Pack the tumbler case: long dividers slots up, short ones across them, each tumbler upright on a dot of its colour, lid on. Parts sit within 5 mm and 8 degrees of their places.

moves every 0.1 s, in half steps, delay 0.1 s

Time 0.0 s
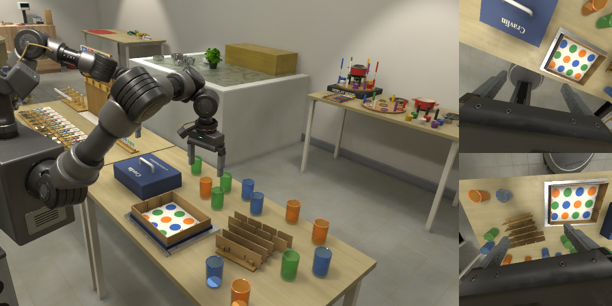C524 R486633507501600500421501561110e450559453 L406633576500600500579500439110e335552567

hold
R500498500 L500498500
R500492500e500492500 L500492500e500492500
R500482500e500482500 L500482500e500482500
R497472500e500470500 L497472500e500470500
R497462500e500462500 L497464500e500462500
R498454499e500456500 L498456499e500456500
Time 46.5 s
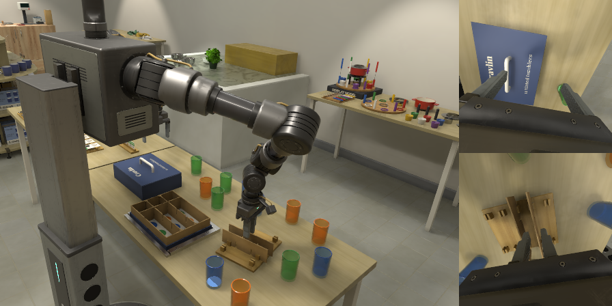C524 R525691503500600500444500417022e545579461 L418668648500600500578500562110e371563665

hold
R495514504
R490532507e502518527
R486550509
R486558512
R488552509
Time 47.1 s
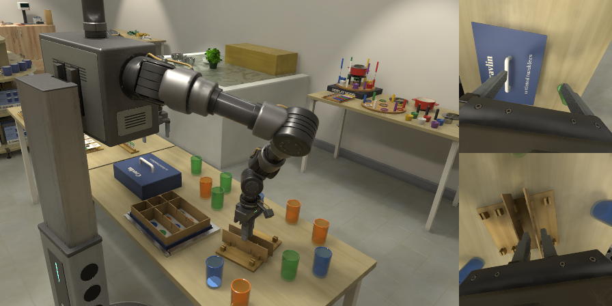C524 R523697504500600500444500417022e545582465 L418668648500600500578500562110e371563665

R491538506500500500478
R496520502
hold
hold
R500500500
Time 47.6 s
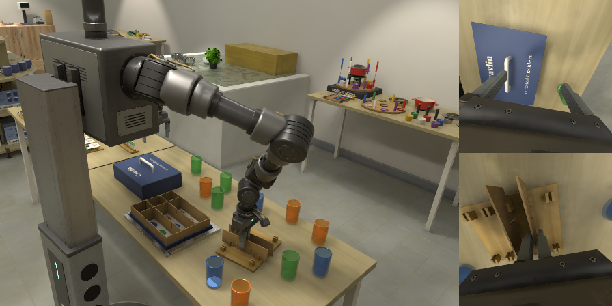C524 R521705505500600500444500417003e544588469 L418668648500600500578500562110e371563665

hold
hold
hold
hold
hold
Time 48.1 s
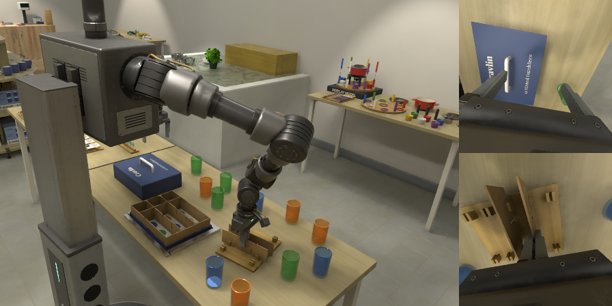C524 R521705505500600500444500417002e544588469 L418668648500600500578500562110e371563665

hold
hold
R500480500
R499458502
R491430506498494499500
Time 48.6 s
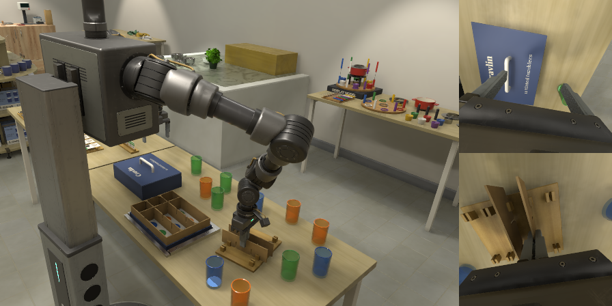C524 R521704505500600500444500417002e545588469 L418668648500600500578500562110e371563665

R477414510498488499500
R449418525500474500500e512466527
R425436541500460500500
R406454552500450500500
R401466556497446500500
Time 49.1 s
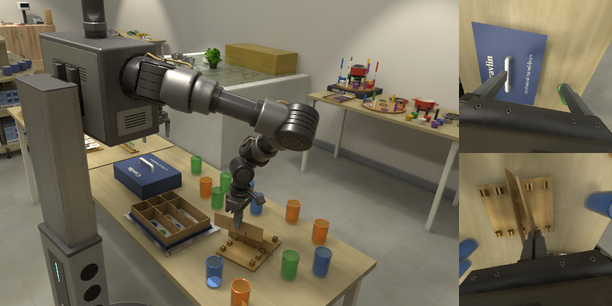C524 R513687509500600500457501410002e547580472 L418668648500600500578500562110e371563665

R398476556497444500500
R399486555500446500500
R397494555500446500500e456538672
R397500555500446500500e437534678
R394504555500444500500e418532676
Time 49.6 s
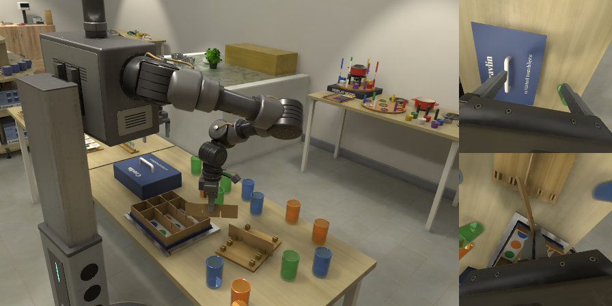C524 R489681523500600500501500400002e544588508 L418668648500600500578500562110e371563665

R397504555500444500500
R397504555500444500500
R399504555500446500500e389510632
R402508554501448498500e381496626
R414510548502452497500e386494602
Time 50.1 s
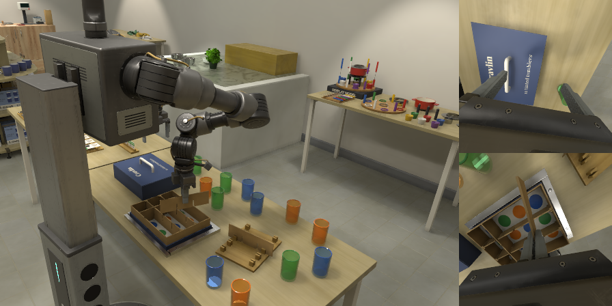C524 R464682537500600500546500411002e521594546 L418668648500600500578500562110e371563665

R439516535505466494500e409510565
R468518519507482490500
R490516507509494492500
R496510505506498495500
R500506500502498497500
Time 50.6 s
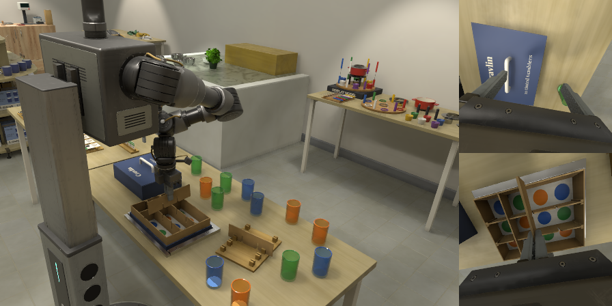C524 R450686545506600505567500426002e500596562 L418668648500600500578500562110e371563665

hold
hold
hold
hold
hold
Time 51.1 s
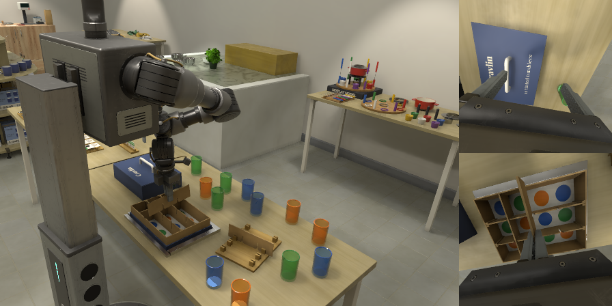C524 R450687545507600506568500426002e498596562 L418668648500600500578500562110e371563665

hold
R500510500
R498520499
R498526499
R498524499502500501500
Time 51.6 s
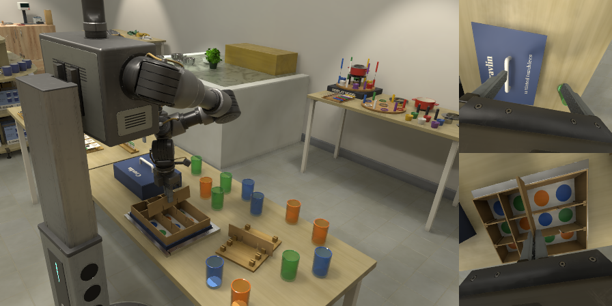C524 R450688545507600506568500426002e498598561 L418668648500600500578500562110e371563665

R498522496
R496522495
R496522495
R498524499
R502526501496500505500
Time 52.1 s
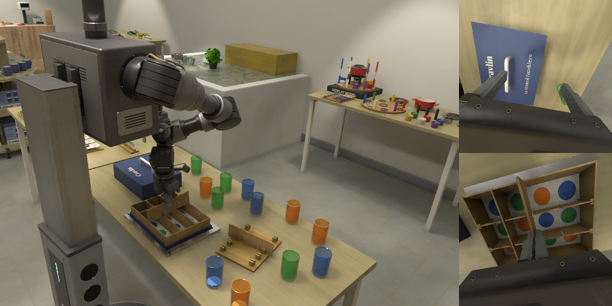C524 R450694544507600506567500426002e499603558 L418668648500600500578500562110e371563665

R502530504493500510500
R503532502492500511500e543520455
R503534502493500510500e535532449
R502532501e521532458
R502530501
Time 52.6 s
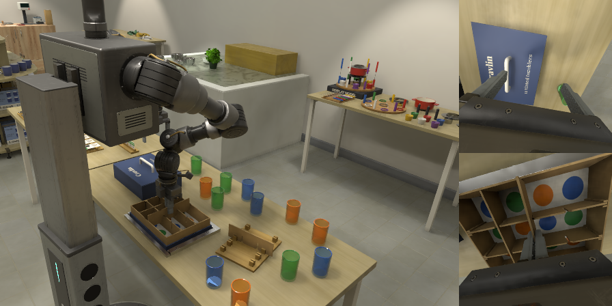C524 R450701545501600501568500426002e506608550 L418668648500600500578500562110e371563665

R499522502
R500516500500500500520
hold
hold
hold
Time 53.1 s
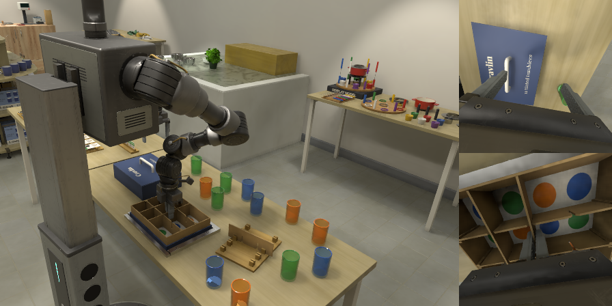C524 R450707545500600500568500426012e507612546 L418668648500600500578500562110e371563665

hold
hold
R500480500
R501456498
R508424496500504500500
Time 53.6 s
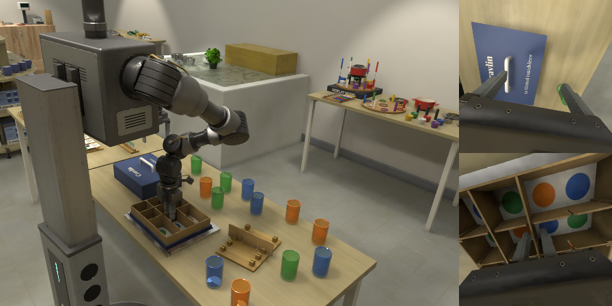C524 R450704545500600500568500426022e508611546 L418668648500600500578500562110e371563665

R522410491498512499500
R557428477498528499500
R589458464498542499500
R610484453500552500500e609464404
R614492451500554500500
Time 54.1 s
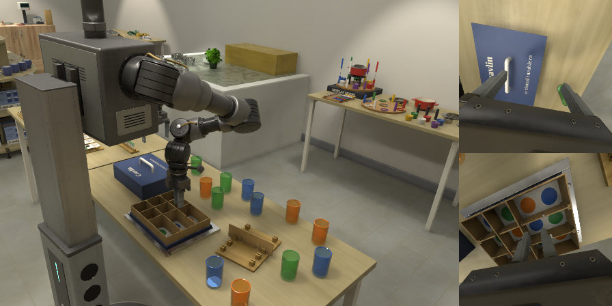C524 R462689540500600500551500414022e517600545 L417668649500600500578500563110e371563665

R614494451500554500500
R613494452500554500500
R610494453500554500500
R609496454500554500500
R612500454500554500500
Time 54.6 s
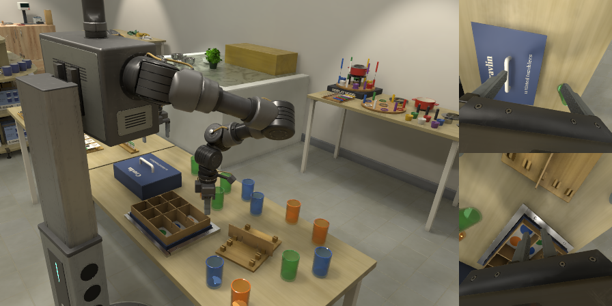C524 R490688528500600500508500400022e541591513 L418668648500600500578500562110e371563665

R615502453500554500500e532454364
R613502452500554500500
R612500454500554500500
R605502456500552500500
R597504460500546500500
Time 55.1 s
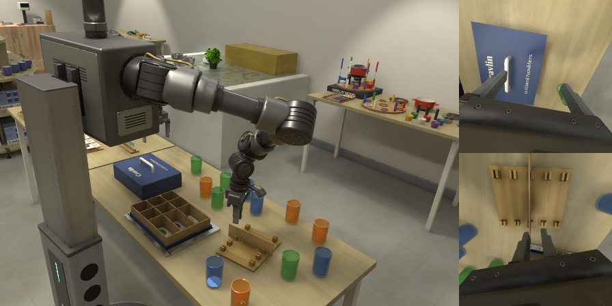C524 R517688516500600500462500407022e548581480 L418668648500600500578500562110e371563665

R570510470501534498500
R540516483501520498500
R515516494500508500500
R508512499500504500500
hold
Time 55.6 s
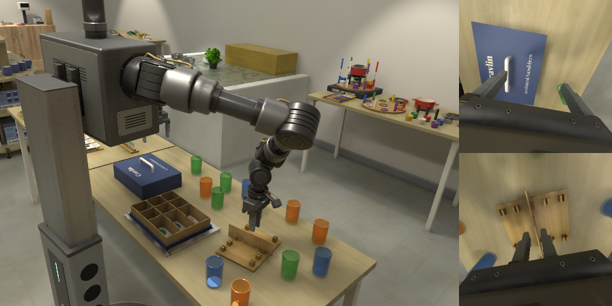C524 R530691511500600500444500417022e547579468 L418668648500600500578500562110e371563665

hold
hold
hold
hold
hold
R495514504
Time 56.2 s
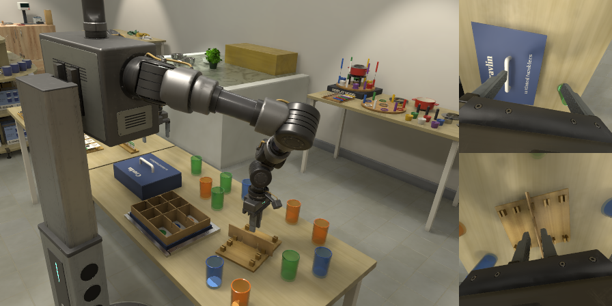C524 R530691511500600500443500418022e547579468 L418668648500600500578500562110e371563665

R490530507e500518527
R486550509
R487560508
R488554506
R490538503500500500478
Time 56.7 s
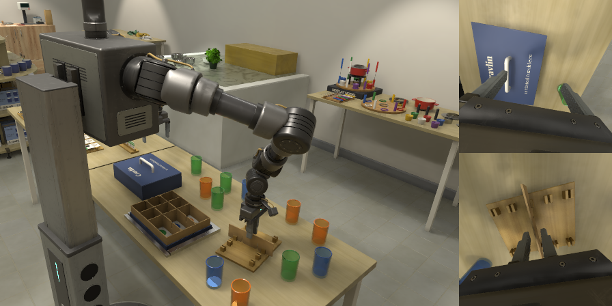C524 R528701513500600500443500418022e546584474 L418668648500600500578500562110e371563665

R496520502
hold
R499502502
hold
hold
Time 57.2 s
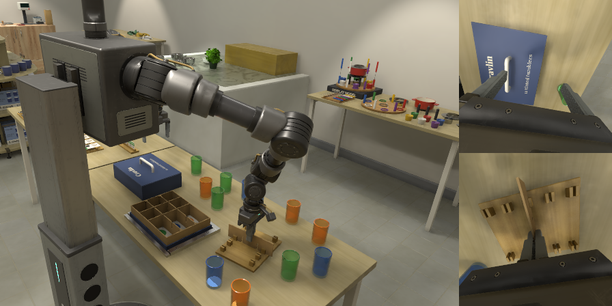C524 R527705513500600500443500418003e545588476 L418668648500600500578500562110e371563665

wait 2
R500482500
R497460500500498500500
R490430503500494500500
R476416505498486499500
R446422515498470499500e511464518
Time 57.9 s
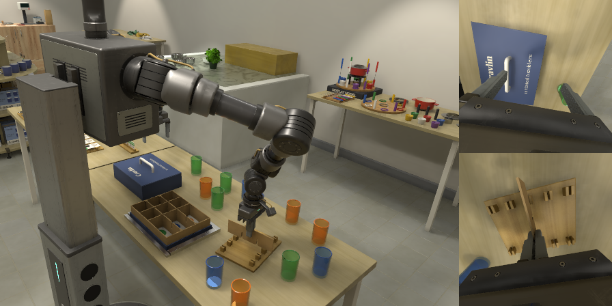C524 R526698513500600500445500417002e546584474 L418668648500600500578500562110e371563665

R416444522497452500500e511484553
R398464529499440502500e506502579
R393474533499438502500
R392482531500438500500
R387486531500436500500
